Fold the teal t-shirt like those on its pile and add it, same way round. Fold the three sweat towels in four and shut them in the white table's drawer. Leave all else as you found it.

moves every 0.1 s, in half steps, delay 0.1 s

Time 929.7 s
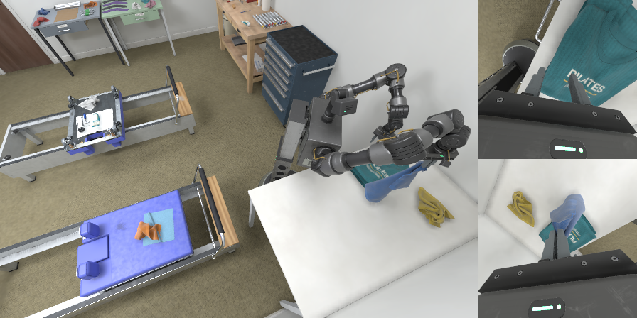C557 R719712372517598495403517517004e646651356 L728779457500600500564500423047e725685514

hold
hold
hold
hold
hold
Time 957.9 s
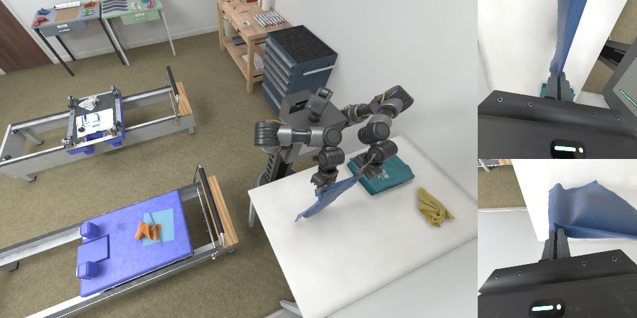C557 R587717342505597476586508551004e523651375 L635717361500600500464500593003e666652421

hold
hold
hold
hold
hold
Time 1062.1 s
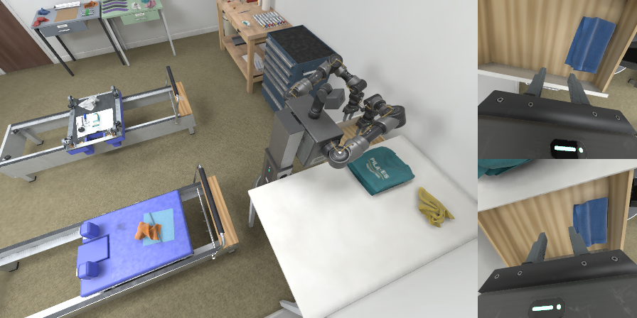C557 R721796494505599489406500465043e708703446 L707796530506599485407501464043e657703574

B538500501
B550500501
B557500501
B558500501
B554500501
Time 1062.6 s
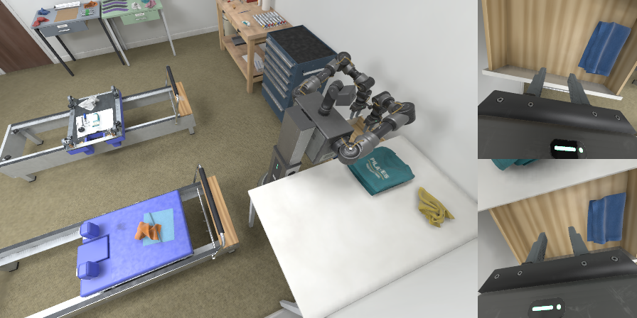C557 R740796502505599489406500465043e726703453 L726796537506599485407501464043e675703581

L496496498 B544500501
B531500500
B515500500
hold
hold
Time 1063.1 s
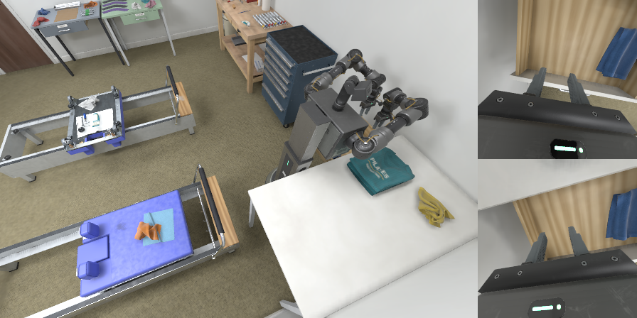C557 R759796510504599488407500464043e745703461 L745796545506599485407500464043e693703589

hold
hold
hold
R508492482500502500500
R512478460500504498500
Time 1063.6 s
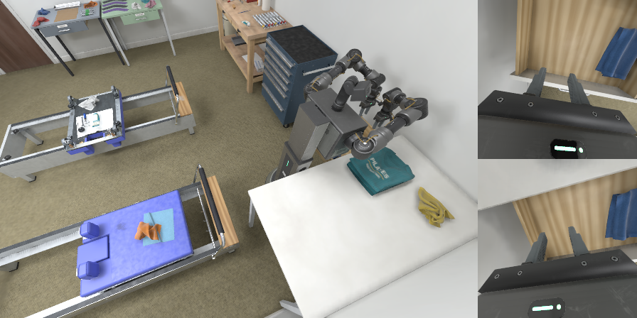C557 R758796509505599489407500464043e745703461 L744796545506599485407501464043e693703588

R520464434500506496500
R526460416500508496500e522460422
R532458406500510496500e512444416
R532460404500510496500e506446416
R530462404498510494500
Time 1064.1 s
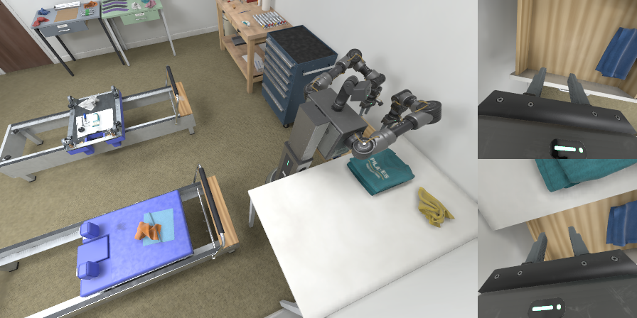C557 R764788492507599489405503470043e749694444 L744796544506599485407501464043e693703588

R530466402498512494500
R530472400498512496500
R530476400500510496500
R532480398502512496500e498482406
R530482398502516496500
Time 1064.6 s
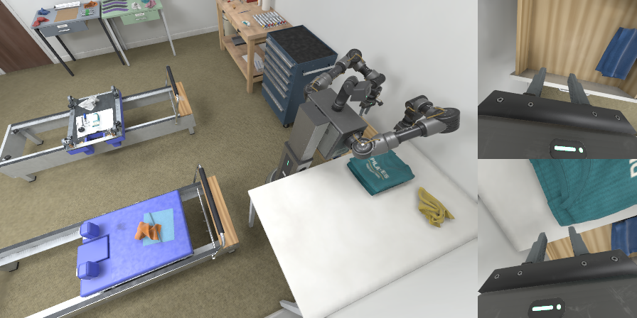C557 R772779467511599487402508479043e751687421 L744796544506599485407501464043e693703588

R528484398504518496500
R528488398504518496497
R528488400504518496500
R528490398504518496497e480502410
R528490398504518496500e476502414
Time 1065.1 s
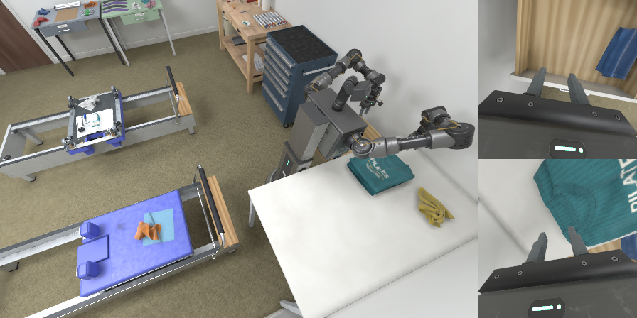C557 R780776441512599489401512495040e749686395 L744796544506599485407501464043e693703588

R526492398504518496500
R526492398504518496500
R526496400504516496500
R528498398502518496500
R526500398502518494500e470518436
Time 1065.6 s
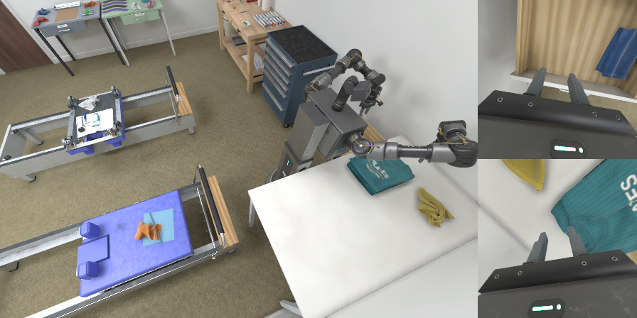C557 R788774414514599492402515511040e743689373 L744796544506599485407501464043e693703588

R526504398502518494500e470518440
R526506398502516496500e472522446
R526512398502516496500e476526452
R526516398502518496500
R526518398502518494500
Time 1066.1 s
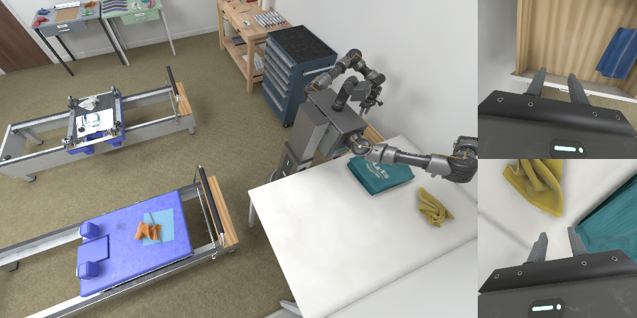C557 R795775387516598492405518526040e736695358 L744796544507599485407501464043e693703588

R524518402502516494500
R518516418500514496500
R512512442500510498500e494526482
R508506472500506498500
R502502492
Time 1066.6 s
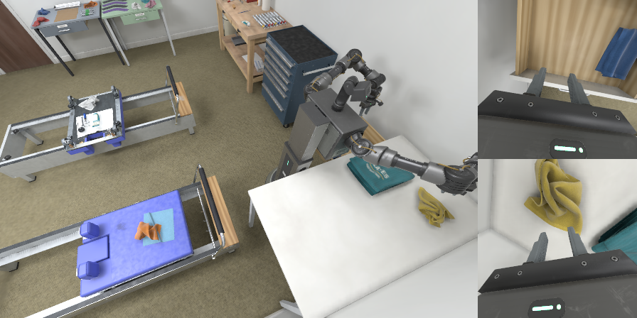C557 R800780365518598492410520539040e732703349 L744796544507599485407501464043e693703588

hold
hold
hold
hold
R510502494496494502500
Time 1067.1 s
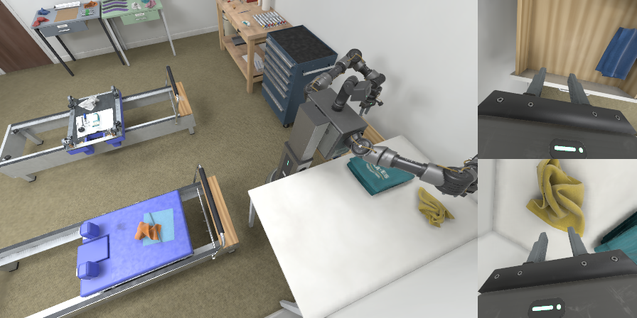C557 R801780364519598492411521540040e732704348 L744796544506599485407501464043e693703588

R520506486492486502500
R532512478486478504500
R538518472484472504500
R540522470482470504500e534514532
R540524470482470504500e532526528
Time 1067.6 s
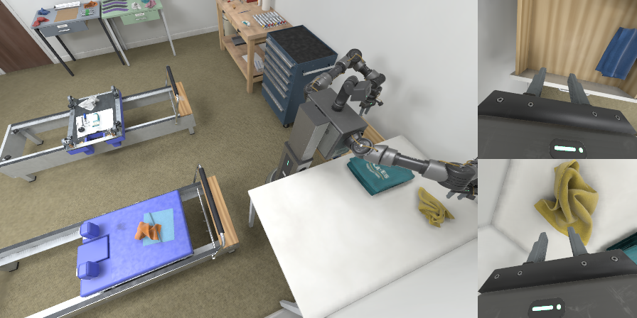C557 R808783359518597485405521522040e737703354 L744796544507599485407501464043e693703588

R538528470480470504500e532526530
R536530472480468504500e532526530
R534530474482468506500e526530526
R534532474482470506500e526532528
R530538474482470508500e532538534
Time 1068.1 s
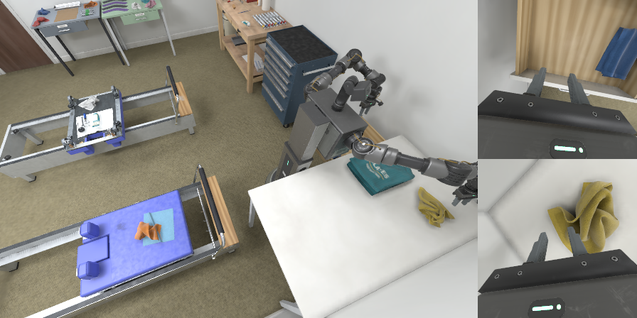C557 R817790352519595474402517491040e745710362 L744796544507599485407501464043e693703588

R528540476482470512500e530540540
R528546478484470514500e534550548
R526546480484472512500e532556548
R518542482486478510500e524556538
R512532486490484508500
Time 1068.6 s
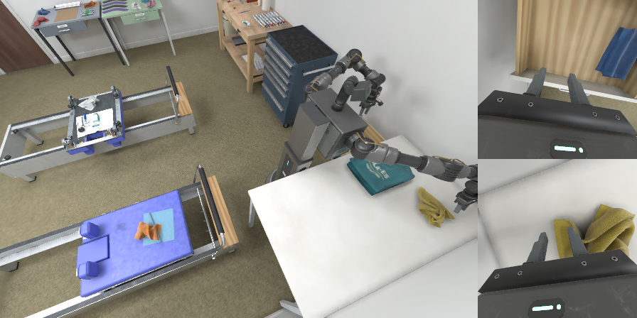C557 R824802346517592465407504465040e753722373 L744796544507599485407501464043e693703588

R506516492
R502504498498496500500
hold
hold
R500518496498508500500
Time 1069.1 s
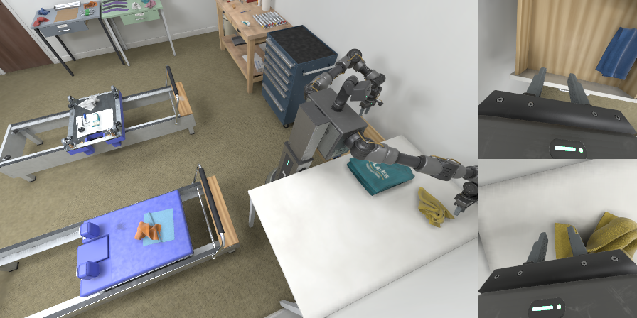C557 R826805344517591463409500459040e755728377 L744796544507599485407501464043e693703588

R500540490496516498497
R500554488496520498500
R498548488496520498500
R500526494498512498500
hold
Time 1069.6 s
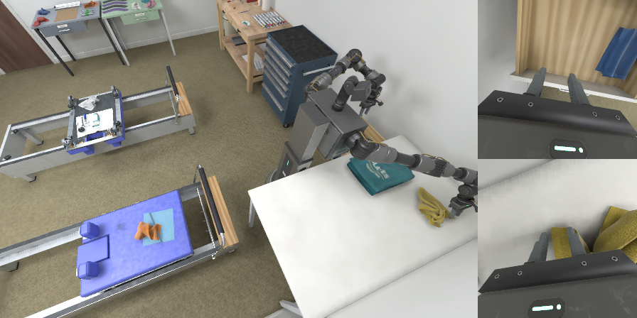C557 R825815342512590458404500472037e759740389 L744796544506599485407501464043e693703588

R500498498
hold
hold
hold
hold
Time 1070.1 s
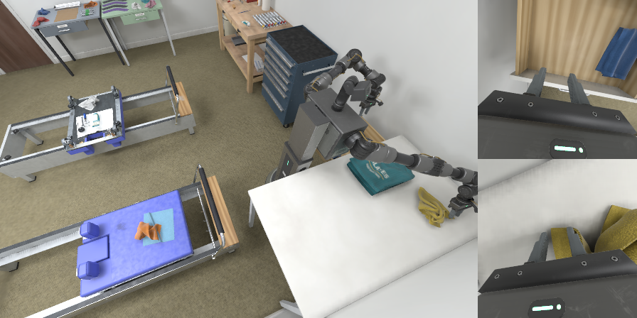C557 R826816342512590458404501473037e759743390 L744796544506599485407501464043e693703588

hold
R500504498
R500508498
R502512498498500500500
R502510498
R500510500
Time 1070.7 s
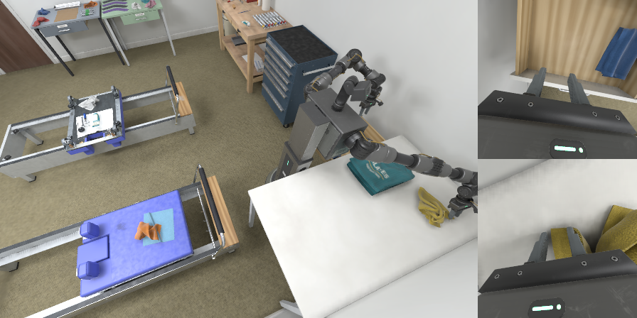C557 R826817341512590458404500473037e759744391 L744796544506599485407501464043e693703588

R500508498
R500508498
R500508500
R500500500
hold
